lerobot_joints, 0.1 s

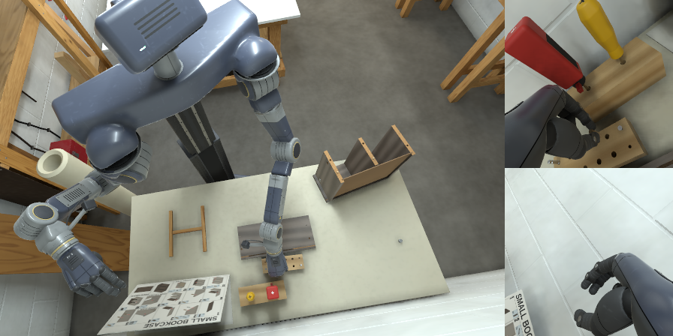R joints -50 -47 127 124 102 -82 -37, 297 -412 1334, 52 -1 -86, 82 27 50, 30, tips 15 24 124, 23 69 125, 6 69 126, -10 40 66, -21 39 59. L joints -2 27 -59 51 4 -34 34, 489 -61 867, 0 0 -100, -88 47 0, 0, tips 15 -39 124, 16 -56 126, 6 -44 65, -10 -42 58, -22 -42 52. Torso joints 821. Base. Camera 536 -85 2031, -36 18 -91, 59 80 -8
{"right_j1.pos": -49.5, "right_j2.pos": -46.7, "right_j3.pos": 127.4, "right_j4.pos": 124.1, "right_j5.pos": 102.2, "right_j6.pos": -81.7, "right_j7.pos": -37.3, "right_grip.pos": 31, "right_thumb_x.pos": 15.1, "right_thumb_y.pos": 24.5, "right_thumb_z.pos": 124.4, "right_index_x.pos": 23.4, "right_index_y.pos": 69.2, "right_index_z.pos": 125.4, "right_middle_x.pos": 6.2, "right_middle_y.pos": 69.1, "right_middle_z.pos": 125.5, "right_ring_x.pos": -9.9, "right_ring_y.pos": 39.8, "right_ring_z.pos": 65.7, "right_little_x.pos": -21.3, "right_little_y.pos": 38.8, "right_little_z.pos": 59.5, "left_j1.pos": -1.7, "left_j2.pos": 27.3, "left_j3.pos": -59.0, "left_j4.pos": 51.1, "left_j5.pos": 4.2, "left_j6.pos": -34.4, "left_j7.pos": 33.5, "left_grip.pos": 0, "left_thumb_x.pos": 15.1, "left_thumb_y.pos": -38.5, "left_thumb_z.pos": 124.3, "left_index_x.pos": 16.2, "left_index_y.pos": -56.3, "left_index_z.pos": 125.6, "left_middle_x.pos": 6.4, "left_middle_y.pos": -44.3, "left_middle_z.pos": 64.7, "left_ring_x.pos": -9.7, "left_ring_y.pos": -42.0, "left_ring_z.pos": 57.6, "left_little_x.pos": -21.9, "left_little_y.pos": -41.6, "left_little_z.pos": 52.4, "t1.pos": 820.7, "forward.pos": 0.0, "left.pos": 0.0, "turn_left.pos": 0.0}

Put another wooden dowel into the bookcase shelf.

{"right_j1.pos": -49.4, "right_j2.pos": -46.6, "right_j3.pos": 127.4, "right_j4.pos": 124.2, "right_j5.pos": 102.3, "right_j6.pos": -81.8, "right_j7.pos": -37.3, "right_grip.pos": 31, "right_thumb_x.pos": 15.1, "right_thumb_y.pos": 24.6, "right_thumb_z.pos": 124.4, "right_index_x.pos": 23.4, "right_index_y.pos": 69.2, "right_index_z.pos": 125.3, "right_middle_x.pos": 6.2, "right_middle_y.pos": 69.2, "right_middle_z.pos": 125.5, "right_ring_x.pos": -9.9, "right_ring_y.pos": 39.9, "right_ring_z.pos": 65.8, "right_little_x.pos": -21.1, "right_little_y.pos": 39.0, "right_little_z.pos": 58.6, "left_j1.pos": 10.2, "left_j2.pos": 22.8, "left_j3.pos": -62.6, "left_j4.pos": 63.4, "left_j5.pos": 4.7, "left_j6.pos": -40.5, "left_j7.pos": 26.8, "left_grip.pos": 0, "left_thumb_x.pos": 16.1, "left_thumb_y.pos": -46.9, "left_thumb_z.pos": 121.7, "left_index_x.pos": 17.3, "left_index_y.pos": -48.5, "left_index_z.pos": 122.8, "left_middle_x.pos": 6.3, "left_middle_y.pos": -44.3, "left_middle_z.pos": 64.5, "left_ring_x.pos": -9.8, "left_ring_y.pos": -41.8, "left_ring_z.pos": 57.6, "left_little_x.pos": -21.5, "left_little_y.pos": -41.2, "left_little_z.pos": 52.8, "t1.pos": 820.8, "forward.pos": 0.0, "left.pos": -0.1, "turn_left.pos": 0.0}
